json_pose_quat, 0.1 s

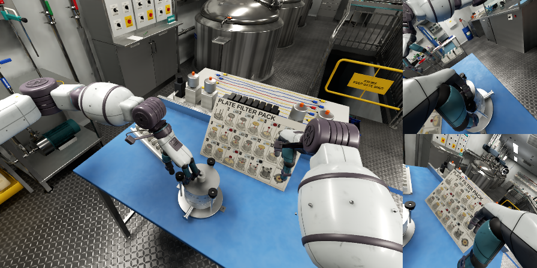R 756 -511 252, 0 -1 -100, 94 35 0, 74, tips 21 3 153, 29 99 154, 6 97 154. L 595 -202 160, 0 0 -100, 2 100 0, 46, tips 22 -25 153, 30 -92 155, 6 -91 154. Base. Camera 243 -471 773, 65 34 -68, 48 -88 2
{"right": {"position": [0.756, -0.511, 0.252], "rotation": [0.004, 0.569, 0.822, -0.005], "gripper": 0.074, "thumb": [0.021, 0.003, 0.153], "index": [0.029, 0.099, 0.154], "middle": [0.006, 0.097, 0.154]}, "left": {"position": [0.595, -0.202, 0.160], "rotation": [0.001, 0.011, 1.000, 0.001], "gripper": 0.046, "thumb": [0.022, -0.025, 0.153], "index": [0.030, -0.092, 0.155], "middle": [0.006, -0.091, 0.154]}, "base": [0.000, 0.000, 0.000]}

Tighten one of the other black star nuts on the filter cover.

{"right": {"position": [0.756, -0.511, 0.251], "gripper": 0.061, "thumb": [0.021, 0.014, 0.153], "index": [0.029, 0.094, 0.154], "middle": [0.006, 0.093, 0.154]}, "left": {"position": [0.595, -0.203, 0.159], "thumb": [0.022, -0.025, 0.154], "middle": [0.006, -0.090, 0.154]}}
